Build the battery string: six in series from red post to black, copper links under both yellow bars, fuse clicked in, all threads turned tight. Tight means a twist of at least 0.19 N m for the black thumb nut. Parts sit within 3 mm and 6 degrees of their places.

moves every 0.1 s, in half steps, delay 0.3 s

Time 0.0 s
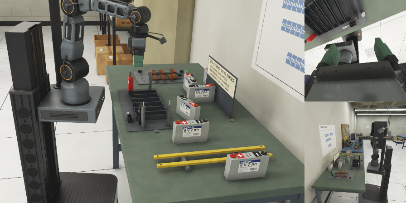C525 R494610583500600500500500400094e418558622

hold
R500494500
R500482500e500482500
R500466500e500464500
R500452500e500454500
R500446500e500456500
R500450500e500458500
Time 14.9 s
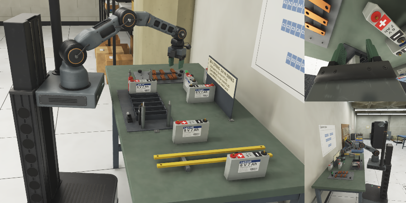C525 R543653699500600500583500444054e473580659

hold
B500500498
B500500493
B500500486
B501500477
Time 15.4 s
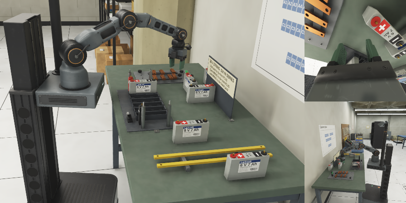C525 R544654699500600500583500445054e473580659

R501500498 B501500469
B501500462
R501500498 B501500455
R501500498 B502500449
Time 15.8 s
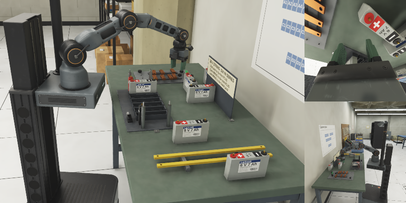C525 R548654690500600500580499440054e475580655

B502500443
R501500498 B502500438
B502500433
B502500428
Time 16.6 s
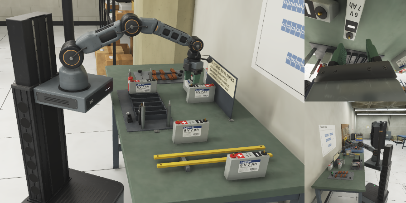C525 R562654638500600500556500417054e481580625

B503500414
B503500413
B503500413
B502500413
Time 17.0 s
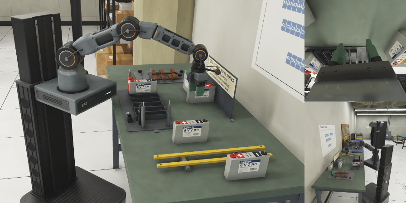C525 R561654597500600500535500406054e479580604

B502500415
B502500418
B503500422
B503500425
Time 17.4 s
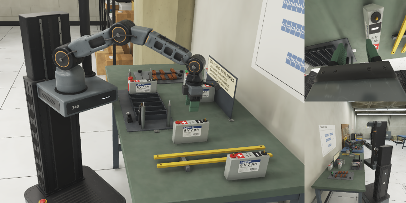C525 R549654556500600500510500400054e472580584

B502500429
B502500433
B502500440
B502500446
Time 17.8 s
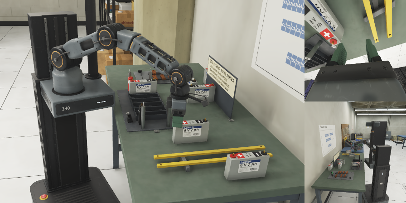C525 R530654523500600500487500401054e462580568

B501500452
B501500458
R501500502 B501500465
B501500473
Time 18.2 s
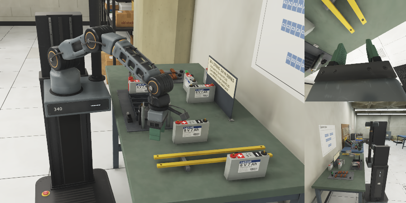C525 R511654501500600500470500405054e452580558

B501500481
B500500489
R502500501 B501500496
B506500505
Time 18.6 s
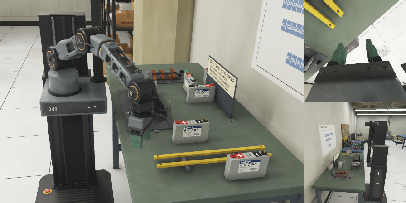C525 R499654491500600500461500408054e446580553

B516500516
B527501528
R502500499 B537501538
B546502545
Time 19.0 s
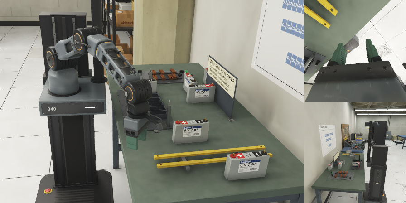C525 R499654489500600499460499408054e448580551

R502500501 B554502552
B560503558
B565504563
B569504567
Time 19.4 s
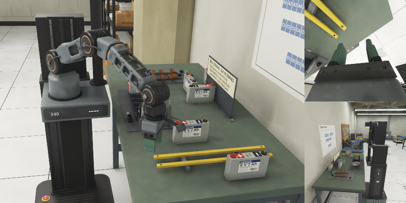C525 R518654486500600499472499404054e461580540

B569504566
B569504566
B566504565
R501500502 B562504561
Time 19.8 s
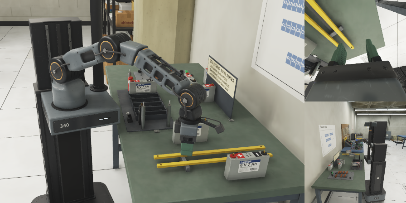C525 R553654483500600500492500400054e483580525

B555503553
B549502546
R498498499 B540502537
B530501529
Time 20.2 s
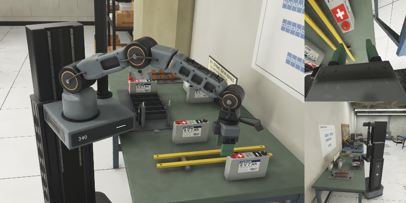C525 R579654487500600500509500400054e506580517

R498498501 B519501518
R497500497 B509501507
hold
hold
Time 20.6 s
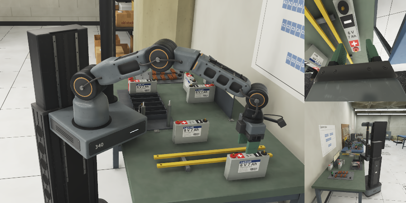C525 R597654491500600500520500402054e518580513

hold
hold
hold
hold
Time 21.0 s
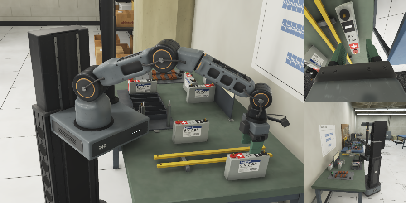C525 R597654490500600500520500402054e518580513

R501504504 B500500500
R502510509500498500500
R503526513
R503540511500498500500
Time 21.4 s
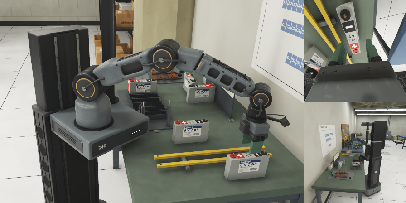C525 R597654491500600500520500402054e518580513

R502550507
R502550501
R500542500
R501532498500500500490
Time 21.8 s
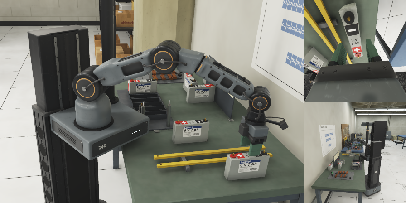C525 R597660493500600500521500402054e520583513

R498520499
R500508500
hold
R500500500500500500460
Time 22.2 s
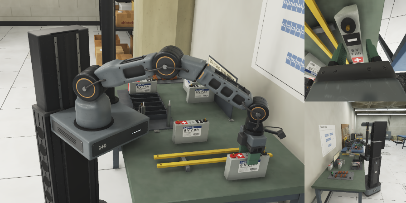C525 R597669493500600500521500402050e521587513

R500500500500500500460
R500500500500500500465
hold
hold
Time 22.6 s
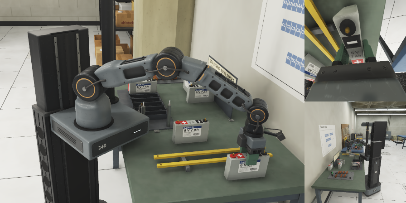C525 R597669493500600500521500402034e521587513

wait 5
R500498500
R500492500
R500474500
R500452500
R500424500
R498402499
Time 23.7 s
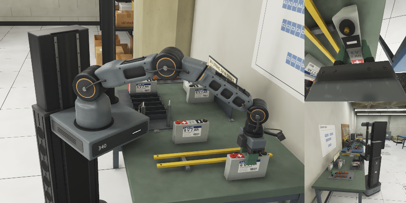C525 R597669493499600500521500402034e521586513

R500398500
R500404500
R500422500
R500438500
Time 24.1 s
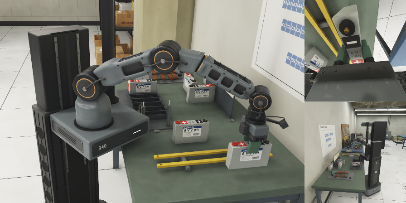C525 R597652493500600500521500402034e518579514

R498462499
R498478499
hold
R500490500
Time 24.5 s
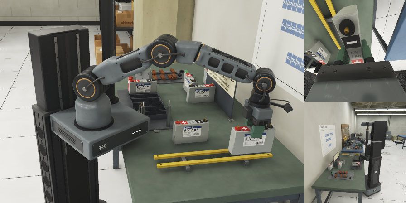C525 R597640493500600500521500402034e516576514

hold
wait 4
R496492501
hold
hold
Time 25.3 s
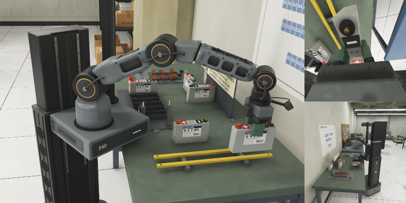C525 R598640493500600500521500402034e516576514

hold
hold
B494500500
B483500500
B470500500
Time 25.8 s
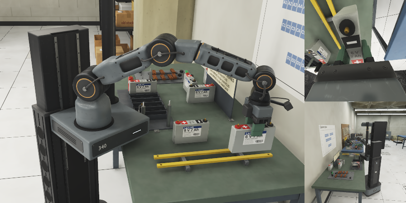C525 R597640493500600500521500402034e516576514

B459500501
B449500502
B442500502
B437500501
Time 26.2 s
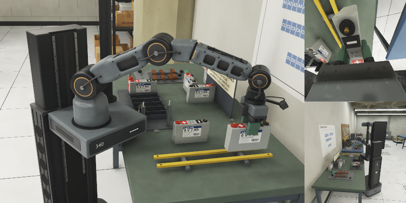C525 R591640498500600500521500402034e508576522

B433500501
B433500500
B436500500
B441500500
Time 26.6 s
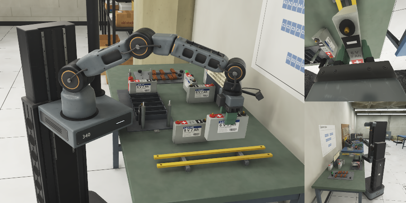C525 R574640517500600500521500402034e490576541

B448500500
B456500500
B467500500
B479500500
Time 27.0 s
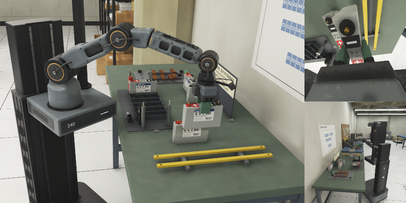C525 R555640536500600500521500402034e472576559

B491500500
hold
hold
hold
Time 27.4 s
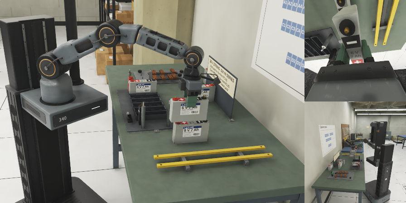C525 R546639545500600500521500402034e465576566

hold
hold
hold
R497490503500498500500 B500500500
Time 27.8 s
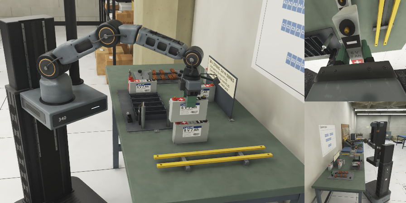C525 R546640545500600500521500402034e465576566

R496490507500494500500
R490486520500484500500
R484480535500472500500
R475474553500456500500
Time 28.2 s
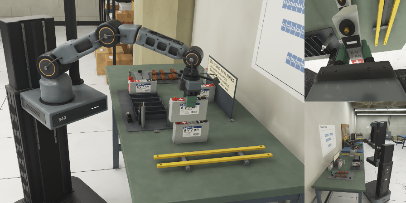C525 R546640545500600500523500403034e465575566

R470470564500446500500
R467470572500440500500
R467470574500436500500
R464474575500434500500
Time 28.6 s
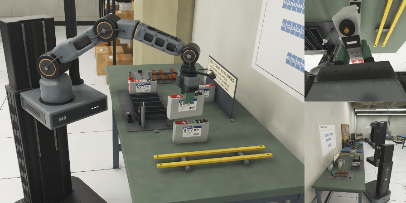C525 R543637553500600500546500411034e460567571

R464478575500436500500
R464484575499436502500
R466488576499436502500
R466492576500436500500
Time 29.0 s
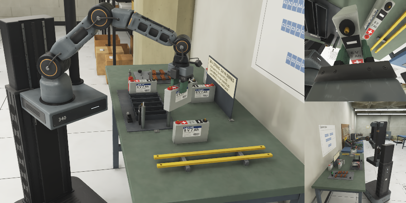C525 R535633569500600499581499442034e453558579

R467492574502436501500
R465492573502434501500
R466494576500434500500
R466500576500436500500
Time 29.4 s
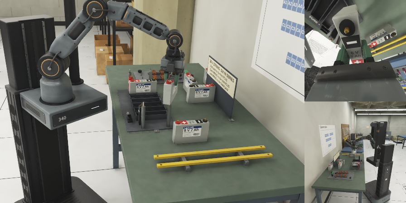C525 R528632585500600499599500486034e447553585

R466506576500436500500
R465516573500436500500
R465522573500436500500
R465528573499436502500
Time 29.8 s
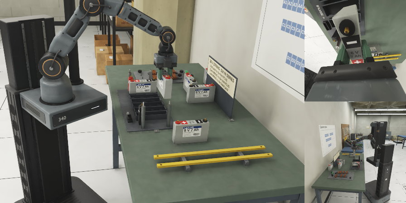C525 R521633601500600500594500534034e443550591

R467530574499436502500
R466532576502436501500
R467532574502436501500
R465530573500436500500
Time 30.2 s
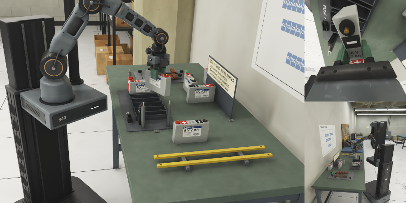C525 R513640617500600499567500574034e441550597

R467530574500436500500
R467530572500438500500
R469528566499442502500
R474522555500452500500
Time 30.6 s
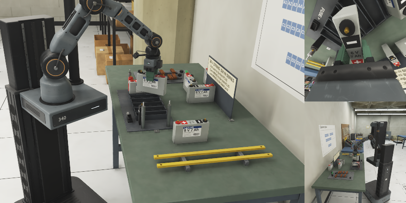C525 R505650635500600500520500598034e442552604

R480512542502464501500
R490504522502480501500
R495498509500490500500
hold
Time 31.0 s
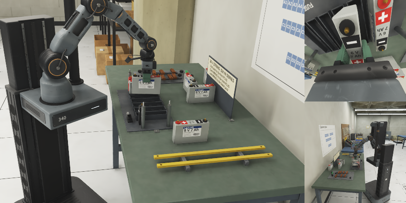C525 R499656647500600500483500599034e442555610

R498492501
hold
hold
hold
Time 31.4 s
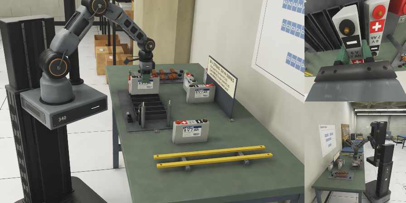C525 R499657648500600500479500598034e442555611

R498494499
R498496501502500499500
R498506501
R498516499
R498526499
R500530500
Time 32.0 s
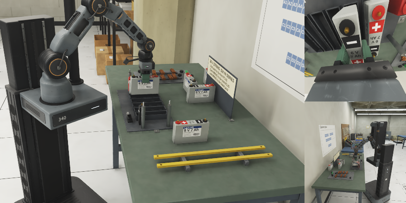C525 R498658649500600501479499598034e443555611

R500528500
R500520500
R498508499
hold
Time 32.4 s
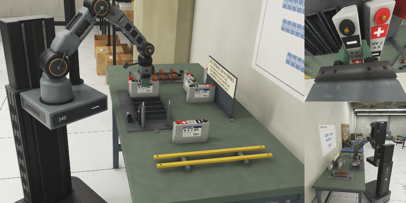C525 R498665649500600501479499598034e446559613

hold
hold
hold
R501500498500500500510
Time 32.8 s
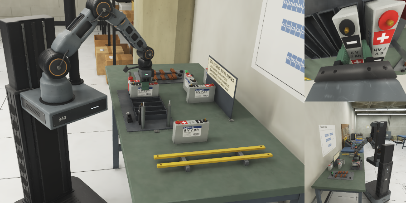C525 R498668649500600501479499598034e446560614

R501500498500500500507
hold
hold
hold
hold
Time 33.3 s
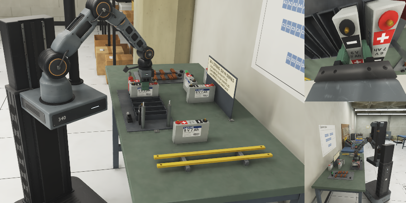C525 R498668649500600501479499598035e447560614

R498498499
R498494499
R500482500500500500513
R501464498500502500500
R505444491500508500500
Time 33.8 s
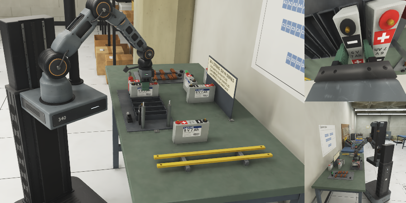C525 R498667649500600501479499598041e446559614

R510432480500518500500
R518434464500534500500
R528446445500552500500
R537462427498566501500
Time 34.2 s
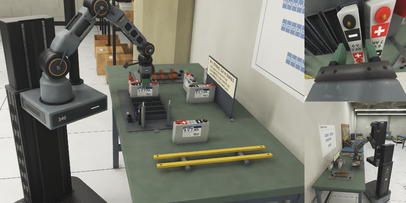C525 R499659647501600501483499599054e442555610

R542476416498574501500
R545486413500578500500
R546488411501580498500
R546490411498580499500
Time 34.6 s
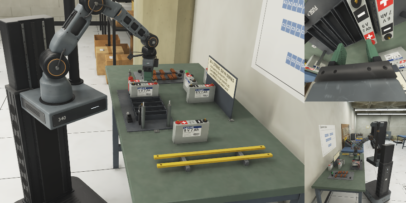C525 R507648633500600500530500595054e442552603

R545490413498580499500
R545490413500582500500
R546488411500582500500
R546488411498580499500
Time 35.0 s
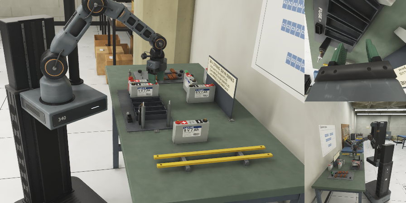C525 R517646614501600500578500562054e446553596

R545490413498580499500
R546492411500580500500
R546494411500580500500
R546498411500582500500
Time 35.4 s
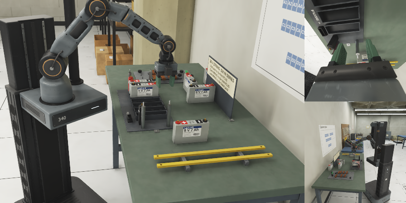C525 R526643598500600499599500515054e451556588

R546502411498582499500
R546508411498582499500
R545516413498580499500
R545526415501578498500
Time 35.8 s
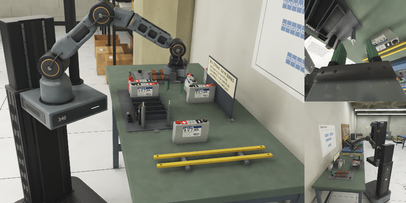C525 R536642579500600500590500456054e458563581

R542536418501574498500
R534538429500564500500
R527536447498548499500
R517526467499530498500
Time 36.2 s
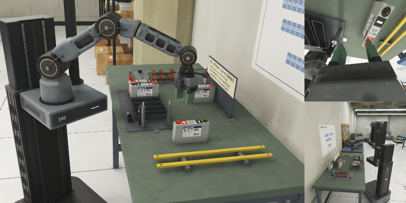C525 R546647561500600500551500414054e467575572

R509514484499516498500
R504506495
hold
R500502500500500500500
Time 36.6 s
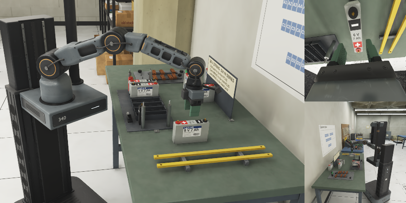C525 R551653551500600500522500402054e470585568

hold
hold
hold
hold
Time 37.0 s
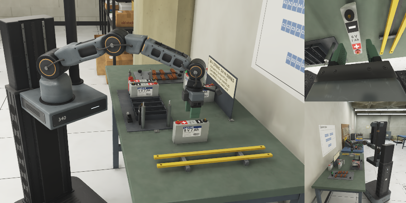C525 R552654551500600499520499402054e471585568

hold
R502498501
hold
R502500501
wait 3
